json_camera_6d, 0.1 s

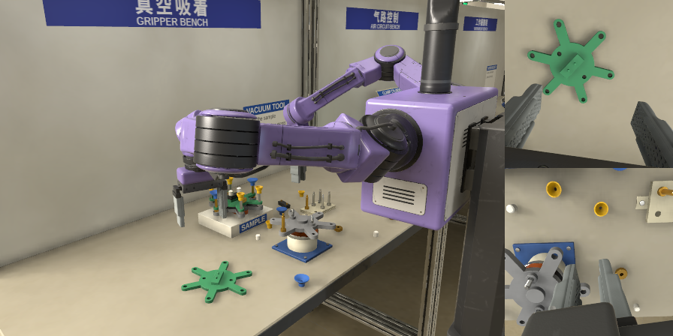R 147 30 1306, 3 96 28, 59 -24 77, 23. L -120 116 982, 3 96 29, -91 14 -39, 94. Base. Camera 585, -3 -96 -29
{"right": {"position": [0.147, 0.030, 1.306], "rotation": [-0.806, -0.144, 0.574, 0.591, -0.242, 0.769], "gripper": 0.023}, "left": {"position": [-0.120, 0.116, 0.982], "rotation": [0.418, 0.249, -0.874, -0.908, 0.144, -0.393], "gripper": 0.094}, "base": [0.000, 0.000, 0.000]}

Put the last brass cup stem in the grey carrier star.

{"right": {"position": [0.170, 0.024, 1.372], "rotation": [-0.805, -0.145, 0.575, 0.592, -0.247, 0.767], "gripper": 0.023}, "left": {"position": [-0.120, 0.116, 0.982], "rotation": [0.418, 0.248, -0.874, -0.908, 0.144, -0.393], "gripper": 0.094}, "base": [0.000, 0.000, 0.000]}
